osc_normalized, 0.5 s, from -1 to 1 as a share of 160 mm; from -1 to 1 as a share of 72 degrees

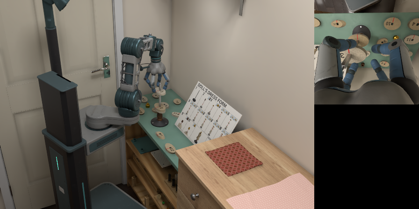R 470 -31 225, -2 -6 -100, 90 42 -5, 57, tips 0 -47 157, 30 0 153, 0 29 153, -48 0 157. Base. Camera -1000 -1467 1300, 62 60 -50, 70 -71 0

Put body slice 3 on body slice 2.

[0.000, 0.003, -0.440, -0.032, 0.009, -0.001, 0.47, 0.000, 0.000, 0.000, 0.000, 0.000, 0.000, 0.000, 0.000, 0.000, 0.000, 0.000, 0.000, 0.000, 0.000, 0.000]
